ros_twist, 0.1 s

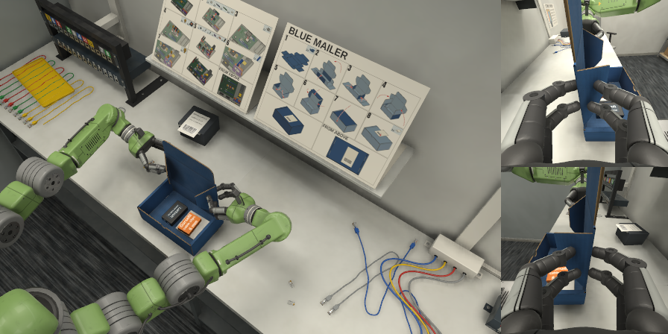R 657 -152 1021, 7 94 -34, 100 -4 9, 20, tips 19 -20 144, 18 16 142, -18 13 142, -18 -13 142. L 662 54 1021, 2 -94 -34, -100 1 -9, 19, tips 18 20 143, 18 -15 142, -18 -13 141, -18 12 141. Base. Camera 131 -666 2168, 48 35 -81, 58 -81 0

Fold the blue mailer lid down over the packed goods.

right_twist: {linear: {x: 0.018, y: 0.042, z: -0.010}, angular: {x: 0.00, y: 0.11, z: -0.07}}
right_gripper: {position: 0.000}
right_thumb: {thumb_x: 0.000, thumb_y: 0.017, thumb_z: -0.003}
right_index: {index_x: 0.000, index_y: -0.015, index_z: -0.001}
right_middle: {middle_x: 0.000, middle_y: 0.000, middle_z: 0.000}
right_ring: {ring_x: 0.000, ring_y: 0.010, ring_z: -0.003}
left_twist: {linear: {x: 0.014, y: -0.041, z: -0.011}, angular: {x: -0.02, y: 0.10, z: 0.07}}
left_gripper: {position: 0.000}
left_thumb: {thumb_x: 0.000, thumb_y: -0.036, thumb_z: -0.001}
left_index: {index_x: 0.000, index_y: 0.016, index_z: 0.008}
left_middle: {middle_x: 0.000, middle_y: 0.017, middle_z: 0.010}
left_ring: {ring_x: 0.000, ring_y: -0.030, ring_z: 0.003}
cmd_vel: {linear: {x: 0.000, y: 0.000}, angular: {z: 0.00}}
